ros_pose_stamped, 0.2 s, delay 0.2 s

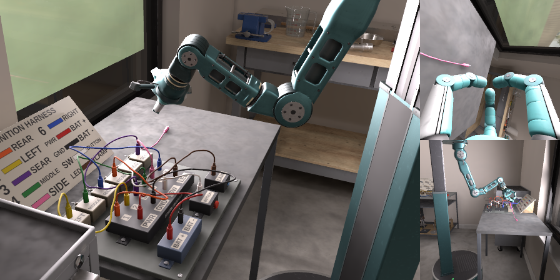R 496 -228 965, 15 -86 -49, -45 -50 74, 14, tips 0 -15 137, 13 7 136, -14 8 136. Base. Camera 494 888 1397, -11 -88 -46, -99 9 6
pose: {position: {x: 0.4958, y: -0.2284, z: 0.9647}, orientation: {x: 0.846, y: -0.165, z: 0.180, w: 0.474}}
gripper: {position: 0.0141}
thumb: {thumb_x: 0.0000, thumb_y: -0.0155, thumb_z: 0.1368}
index: {index_x: 0.0130, index_y: 0.0075, index_z: 0.1364}
middle: {middle_x: -0.0135, middle_y: 0.0078, middle_z: 0.1363}
base: {forward: 0.0000, left: 0.0000, turn_left: 0.000}

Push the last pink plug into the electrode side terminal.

pose: {position: {x: 0.4846, y: -0.2664, z: 0.9281}, orientation: {x: 0.788, y: -0.534, z: 0.115, w: 0.285}}
gripper: {position: 0.0145}
thumb: {thumb_x: 0.0000, thumb_y: -0.0159, thumb_z: 0.1363}
index: {index_x: 0.0132, index_y: 0.0074, index_z: 0.1365}
middle: {middle_x: -0.0136, middle_y: 0.0080, middle_z: 0.1363}
base: {forward: 0.0001, left: 0.0000, turn_left: 0.000}
